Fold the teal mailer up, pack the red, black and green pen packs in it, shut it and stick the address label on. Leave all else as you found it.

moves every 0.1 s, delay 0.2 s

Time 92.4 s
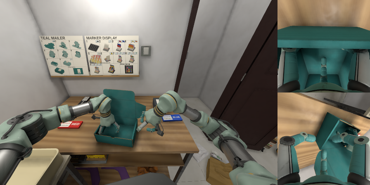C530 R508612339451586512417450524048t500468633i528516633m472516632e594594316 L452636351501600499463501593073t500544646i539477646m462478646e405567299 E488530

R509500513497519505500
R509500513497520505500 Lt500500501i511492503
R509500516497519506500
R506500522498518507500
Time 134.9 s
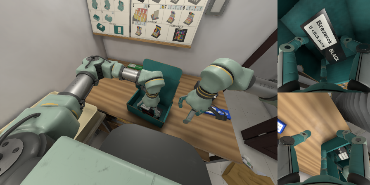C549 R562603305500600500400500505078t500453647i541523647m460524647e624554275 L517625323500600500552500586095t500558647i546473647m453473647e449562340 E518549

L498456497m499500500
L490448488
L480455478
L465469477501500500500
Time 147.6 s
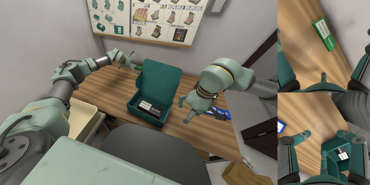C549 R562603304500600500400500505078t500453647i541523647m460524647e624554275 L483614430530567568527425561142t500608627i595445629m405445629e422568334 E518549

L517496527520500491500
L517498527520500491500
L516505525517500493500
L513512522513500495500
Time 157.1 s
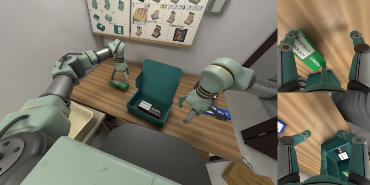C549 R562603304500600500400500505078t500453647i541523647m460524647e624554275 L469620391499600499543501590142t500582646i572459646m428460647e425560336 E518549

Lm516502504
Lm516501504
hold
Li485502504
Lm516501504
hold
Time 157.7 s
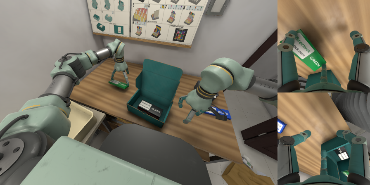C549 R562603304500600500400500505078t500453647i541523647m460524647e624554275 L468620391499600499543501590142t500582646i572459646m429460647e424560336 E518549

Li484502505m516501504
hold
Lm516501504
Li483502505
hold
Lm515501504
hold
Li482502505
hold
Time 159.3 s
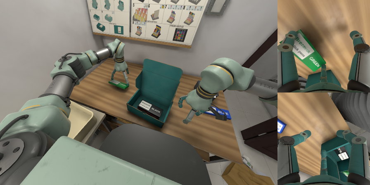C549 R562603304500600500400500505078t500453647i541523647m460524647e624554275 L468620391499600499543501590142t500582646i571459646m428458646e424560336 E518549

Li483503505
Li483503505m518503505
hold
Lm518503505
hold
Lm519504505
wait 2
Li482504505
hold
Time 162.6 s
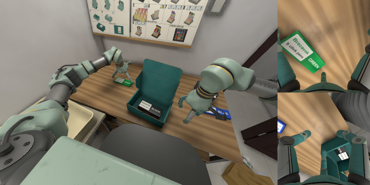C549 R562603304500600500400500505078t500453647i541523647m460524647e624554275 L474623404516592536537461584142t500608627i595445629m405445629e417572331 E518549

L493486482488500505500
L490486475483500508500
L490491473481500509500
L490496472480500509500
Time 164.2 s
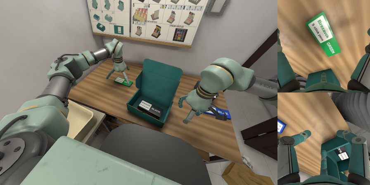C549 R562603304500600500400500505078t500453647i541523647m460524647e624554275 L467619389501600500540499591142t500608627i595445629m404445628e421561335 E518549

L500498498
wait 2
Lt500500501i499501501m501501501
Lt500494506i494504506m507504506
Lt500484514i485509513m516509513
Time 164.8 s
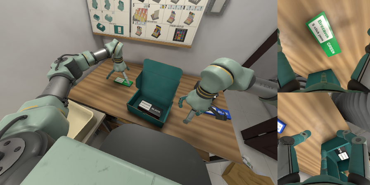C549 R562603304500600500400500505078t500453647i541523647m460524647e624554275 L467619389501600500540499591142t500608627i595445629m404445628e421561335 E518549

Lt500476517i479512516m521512516
Lt500479513i481511513m519511513
hold
hold
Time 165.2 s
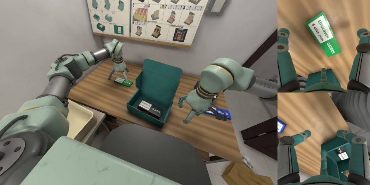C549 R562603304500600500400500505078t500453647i541523647m460524647e624554275 L467619389501600500540499591142t500590642i580454642m420454641e421561335 E518549

Lt500499501
hold
L500501499500500501500t500492500i492505500m508505500
L500506499t500488500i489507500m511506500
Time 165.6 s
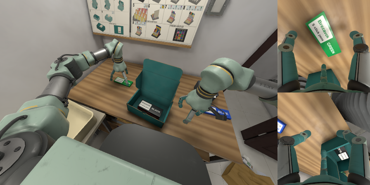C549 R562603304500600500400500505078t500453647i541523647m460524647e624554275 L467619389501600500540499591142t500582647i572458646m428459646e421561335 E518549

L500511499500501501500t500489500i490506500m510506500
L500513499500502500500t500491500i491505500m510506500
L500512499t500494500i490506500m510506500
L500511499500501500500t500495500i491505500m509505500
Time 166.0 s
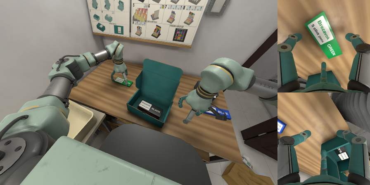C549 R562603304500600500400500505078t500453647i541523647m460524647e624554275 L467622389500600500541500591124t500570647i561465647m439465647e421562335 E518549

L500511499t500495500i496502500m504502500
L500510499t500493500i497502500m503502500
L500507499t500502500i497502500m504502500
Lt500499500i490506500m510506500
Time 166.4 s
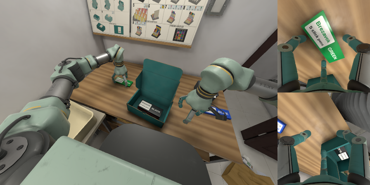C549 R562603304500600500400500505078t500453647i541523647m460524647e624554275 L467627389500600500542500591106t500563647i552470647m448470647e422565334 E518549

Lt500498500i499500500m501500500
Lt500494500i496502500m503502500
Lt500497500i497501500m503502500
L500499499t500490499i490506499m509505499
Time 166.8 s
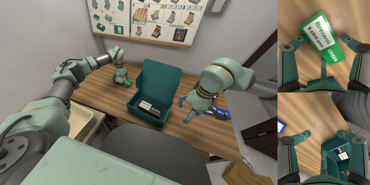C549 R562603304500600500400500505078t500453647i541523647m460524647e624554275 L467629389500600500542500591096t500560647i547473647m454473647e422566334 E518549

Lt500489500i496502500m504502500
Lt500488500i496503500m504503500
Lt500501500i498501500m502501500
Lt500499499i492505499m508505499
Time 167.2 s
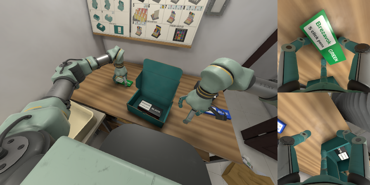C549 R562603304500600500400500505078t500453647i541523647m460524647e624554275 L467629389500600500542500591081t500550647i541476646m459476646e422566334 E518549

Lt500494499i487508498m513508498
Lt500489499i485509497m515509497
Lt500489499i490507498m510507498
Lt500485498i493508497m507508497
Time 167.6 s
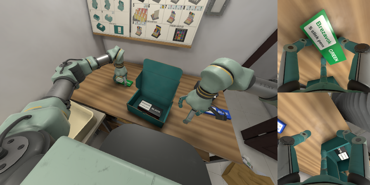C549 R562603304500600500400500505078t500453647i541523647m460524647e624554275 L467629389500600500542500591071t500551646i534479646m466479646e422566334 E518549

Li496508497
Li496509498m504509498
L500499499t500487499i497509498m503509498
hold
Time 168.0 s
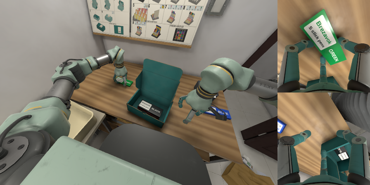C549 R562603304500600500400500505078t500453647i541523647m460524647e624554275 L467629389500600500542500591065t500550646i530480645m470480645e422566334 E518549

L500489498i497510498m502510498
L500472497
L499459491500501500500i498510498m501510498
L499457480
L498464468500502500500i492506497m508506497
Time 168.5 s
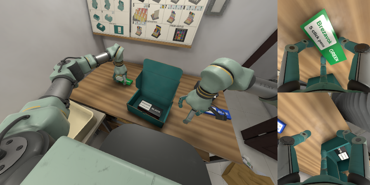C549 R562603304500600500400500505078t500453647i541523647m460524647e624554275 L467623389500600500542500591066t500551647i530481644m470481645e422564334 E518549

L498471460500502500500
L497475456499502500500
L497476455499502500500i495507498m505507498
L498481463
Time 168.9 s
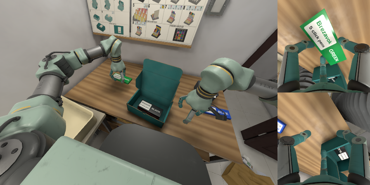C549 R562603304500600500400500505078t500453647i541523647m460524647e624554275 L466611377500600501544500590063t500551647i528480644m472480644e414557332 E518549

L499489479
hold
hold
hold
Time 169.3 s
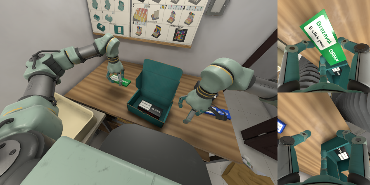C549 R562603305500600500400500505078t500453647i541523647m460524647e624554275 L466605366500600500546500589063t500550647i528480644m472480644e407554329 E518549

hold
L500498498
L500498495500501500500
L499496477
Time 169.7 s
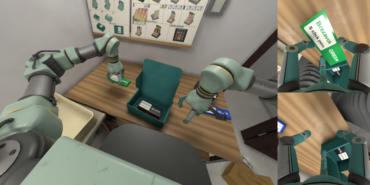C549 R562603305500600500400500505078t500453647i541523647m460524647e624554275 L466605366500600500546501589063t500550647i528480644m472480644e407554329 E518549

L498495457500502500500e485504491
L498493443500503500500e483507489
L501493440500503500500e486505491
L511494443500503500500e500505499
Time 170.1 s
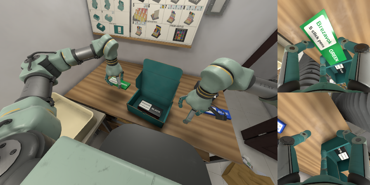C549 R562603304500600500400500505078t500453647i541523647m460523647e624554275 L465604356500600500547500588063t500550647i528480644m472480644e403554327 E518549

L523497447e513505508
L537498455e531507518
L545500461499501500500e543509523
L550500466
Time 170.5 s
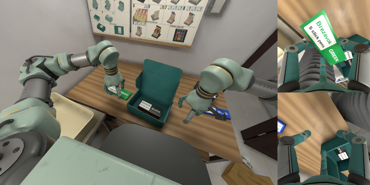C549 R562603305500600500400500505078t500453647i541523647m460523647e624554275 L471603336500600500550500586063t500550647i528480644m472480644e402557326 E518549

L551500468
L551501468
L551501469
L552501475
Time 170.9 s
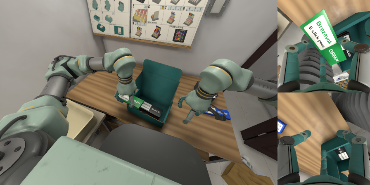C549 R562603305500600500400500505078t500453647i541523647m460524647e624555275 L489604323499600500551500586063t500550647i528480644m472480644e419560334 E518549

L552503486
L547508506
L539515522
L524527523
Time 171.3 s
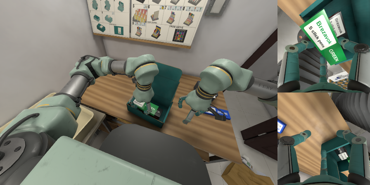C549 R562603305500600500400500505078t500453647i541523647m460524647e624555275 L508605316499600500551501586063t500550647i528480644m472480644e443562340 E518549

L510537513e504527496
L501536504e499529495
L499528500
L499514500
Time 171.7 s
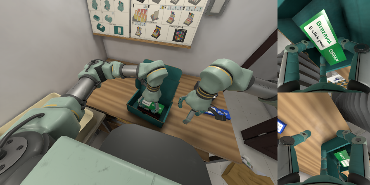C549 R562603305500600500400500505078t500453647i541523647m460524647e624554275 L517616323499600499551501586063t500550647i528480644m472480644e450567339 E518549

Li495507499m505507499
Lt500491499i501503500m499503500
L499500499t500499500i512497503m488497503
Lt500505500i519493503m481493503
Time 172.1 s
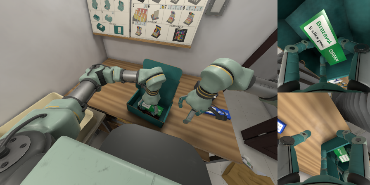C549 R562603305500600500400500505078t500453647i541523647m460524647e624554275 L517621323500600500551500586063t500550647i528480644m472480644e450572338 E518549

Lt500506500i520492502m480492502
Lt500506500i516494500m484494500
Lt500503500i506497500m494497500
Lt500501500i501500500m499500500
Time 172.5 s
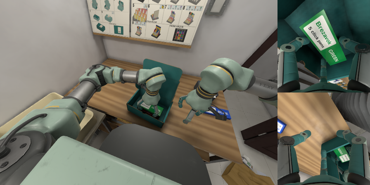C549 R562603305500600500400500505078t500453647i541523647m460524647e624554275 L517622323500600500551500586091t500555647i545473647m455473647e450573338 E518549

L499495499t500499500
L500477500
L500457500
L500443499
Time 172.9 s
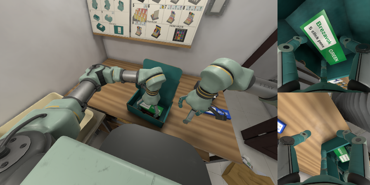C549 R562603305500600500400500505078t500453647i541523647m460524647e624554275 L517621323500600499551501586097t500556647i549472647m451472647e450572338 E518549

L499440498501501500500t500505500i504498500m496498500
L498439497t500514500i512493500m489493500
L497440497502500499500t500523500i518489500m482489500
L495440496503500498500i519489500m481489500e501460499
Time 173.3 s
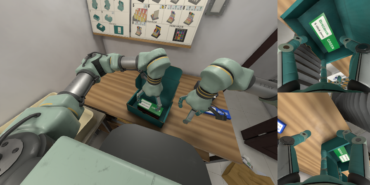C549 R562603305500600500400500505078t500453647i541523647m460524647e624554275 L517601323500600500551500586100t500558647i550471647m450471647e451559340 E518549

L494441495504500497500t500511500m487493499
L493440493505500497500t500506499
L493440493505500497500t500504500
L493440493505500497500t500502500
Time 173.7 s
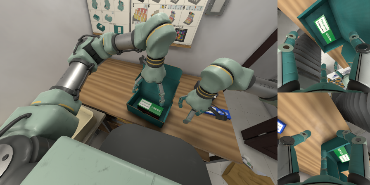C549 R562603305500600500400500505078t500453647i541523647m460524647e624554275 L515578322503600505551495586142t500579647i571459647m430459647e451543340 E518549

L493445494505500497500
L495462496
hold
L499496499
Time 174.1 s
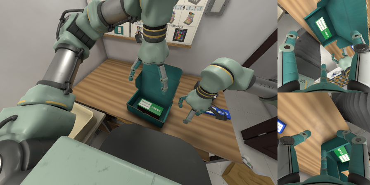C549 R562603305500600500400500505078t500453647i541523647m460524647e624554275 L513557320507599511551487585142t500582647i571459647m429459646e449526337 E518549

hold
hold
R501491503502492502500t500496500i503502500m496502500 L509500515502500499500
R502484507504485503500t500488500i511506500m489506500 L518500531504499498500e506503501
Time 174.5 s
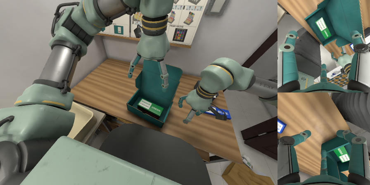C549 R562603305500600500400500505078t500453647i541523647m460524647e624554275 L513555320507599512551487585142t500582647i571459647m429459646e449523336 E518549

R504479510506480504500t500486500i512507500m487507500 L525501543505499497500
R504479510506479504500 L524505541505499497500
R504479510506479505500 L515521526
R503479510506479505500 L504539507
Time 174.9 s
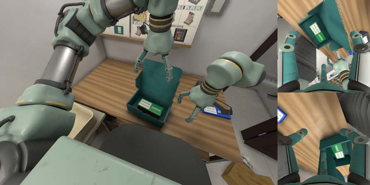C549 R563597308495600504401496486100t500441647i550529647m450529647e625551273 L520555332509598516550482585142t500582647i571459647m429459646e451523336 E518549

R503479510505479504500 L497552495501500499500
R503479511505479504500 L494554492
R503479511506480504500 L495549493503500498500e494543507
R503480511506480505500 L497541496506500496500
